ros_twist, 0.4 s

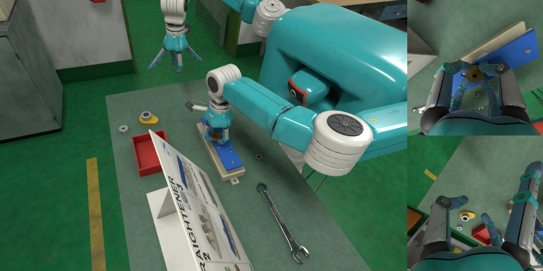R 362 -383 161, 0 -1 -100, 24 97 -1, 37, tips 0 -25 123, 94 0 111, 0 25 123, -94 0 110. L 390 -87 80, 0 -1 -100, -2 -100 1, 25, tips 0 18 123, 20 0 123, 0 -21 122, -19 0 122. Base. Camera 724 286 640, -40 -53 -75, -83 56 5

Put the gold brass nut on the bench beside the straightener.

right_twist: {linear: {x: 0.000, y: 0.000, z: 0.000}, angular: {x: 0.00, y: 0.00, z: 0.00}}
right_gripper: {position: 0.037}
right_thumb: {thumb_x: 0.000, thumb_y: 0.000, thumb_z: 0.000}
right_index: {index_x: 0.000, index_y: 0.000, index_z: 0.000}
right_middle: {middle_x: 0.000, middle_y: 0.000, middle_z: 0.000}
right_ring: {ring_x: 0.000, ring_y: 0.000, ring_z: 0.000}
left_twist: {linear: {x: 0.000, y: 0.001, z: 0.000}, angular: {x: 0.01, y: 0.01, z: 2.05}}
left_gripper: {position: 0.011}
left_thumb: {thumb_x: 0.000, thumb_y: 0.000, thumb_z: 0.000}
left_index: {index_x: 0.000, index_y: 0.000, index_z: 0.000}
left_middle: {middle_x: 0.000, middle_y: 0.000, middle_z: 0.000}
left_ring: {ring_x: 0.000, ring_y: 0.000, ring_z: 0.000}
cmd_vel: {linear: {x: 0.000, y: 0.000}, angular: {z: 0.000}}
